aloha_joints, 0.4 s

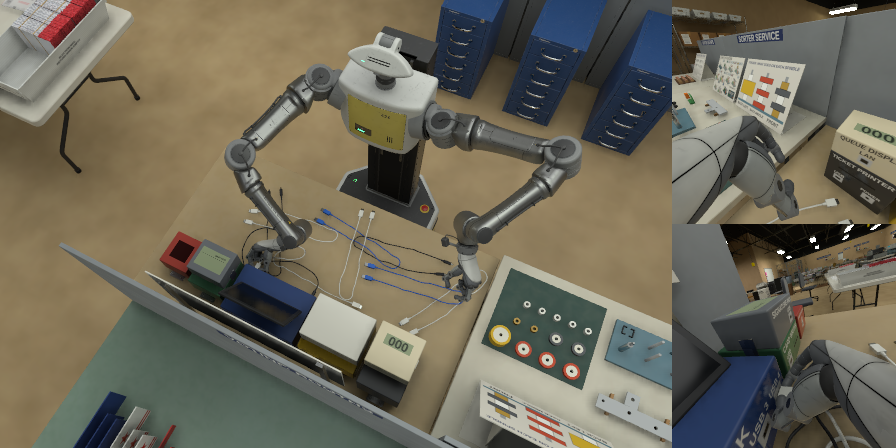R joints 81 37 -99 89 -143 93 9, 709 -204 32, 75 0 -66, -2 -100 -2, 1, tips 18 40 122, 18 66 122, 7 49 68, -11 47 60. L joints 79 107 -83 122 -124 56 -59, 549 465 224, 46 -27 -85, -50 -87 1, 15, tips 16 -29 122, 18 -73 124, 7 -47 80, -11 -44 71. Torso joints 683. Base. Camera 1136 442 1838, -36 -23 -90, -45 89 -5
[1.384, 1.871, -1.450, 2.131, -2.156, 0.986, -1.036, 0.15, 0.016, -0.029, 0.122, 0.018, -0.073, 0.124, 0.007, -0.047, 0.080, -0.011, -0.044, 0.071, 1.411, 0.646, -1.722, 1.553, -2.489, 1.623, 0.160, 0.01, 0.018, 0.040, 0.122, 0.018, 0.066, 0.122, 0.007, 0.049, 0.068, -0.011, 0.047, 0.060, 0.683, 0.000, 0.000, 0.000]

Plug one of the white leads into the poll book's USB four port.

[1.384, 1.873, -1.451, 2.133, -2.156, 0.984, -1.036, 0.14, 0.016, -0.028, 0.122, 0.017, -0.073, 0.124, 0.007, -0.047, 0.080, -0.011, -0.044, 0.071, 1.411, 0.646, -1.723, 1.559, -2.490, 1.631, 0.166, 0.13, 0.016, 0.029, 0.122, 0.017, 0.072, 0.124, 0.007, 0.047, 0.080, -0.011, 0.044, 0.072, 0.683, 0.000, 0.000, 0.000]
